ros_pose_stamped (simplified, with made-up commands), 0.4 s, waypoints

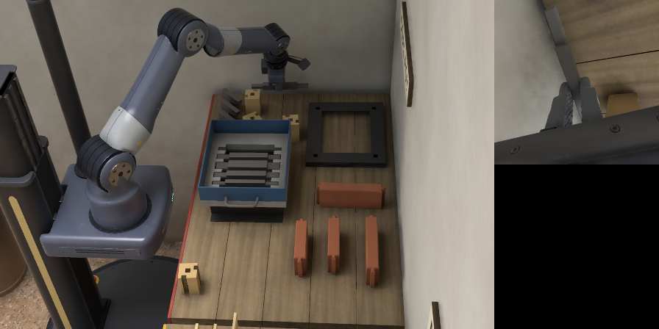R 437 502 73, -1 32 -95, 3 -95 -32, 12. Base. Camera 643 -1259 1465, -13 71 -69, 99 11 -8
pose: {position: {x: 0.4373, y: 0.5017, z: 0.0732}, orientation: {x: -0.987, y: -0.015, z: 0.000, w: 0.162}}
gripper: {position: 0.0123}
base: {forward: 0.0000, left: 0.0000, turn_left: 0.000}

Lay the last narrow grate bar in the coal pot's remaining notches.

pose: {position: {x: 0.4239, y: 0.4298, z: 0.1340}, orientation: {x: -0.992, y: -0.016, z: -0.001, w: 0.124}}
gripper: {position: 0.0000}
base: {forward: 0.0000, left: 0.0001, turn_left: 0.000}
